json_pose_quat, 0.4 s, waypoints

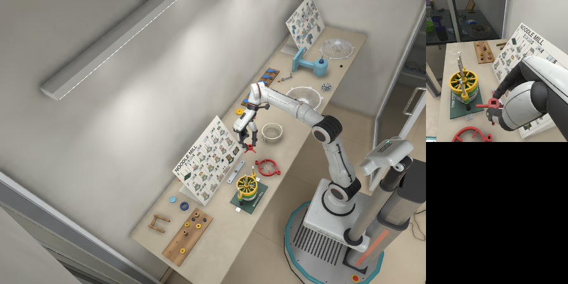R 568 13 210, -39 30 -87, 61 79 0, 10, tips 21 46 176, 22 90 178, 10 64 89, -14 60 80, -31 60 72. Base. Camera 88 814 1527, 41 -44 -80, -85 -50 -16
{"arm": {"position": [0.568, 0.013, 0.210], "rotation": [0.242, -0.313, -0.915, -0.081], "gripper": 0.010, "thumb": [0.021, 0.046, 0.176], "index": [0.022, 0.090, 0.178], "middle": [0.010, 0.064, 0.089], "ring": [-0.014, 0.060, 0.080], "little": [-0.031, 0.060, 0.072]}, "base": [0.000, 0.000, 0.000]}

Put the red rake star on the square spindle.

{"arm": {"position": [0.535, 0.164, 0.262], "rotation": [0.256, -0.128, -0.958, -0.032], "gripper": 0.000, "thumb": [0.022, 0.056, 0.173], "index": [0.023, 0.080, 0.175], "ring": [-0.014, 0.061, 0.080]}}
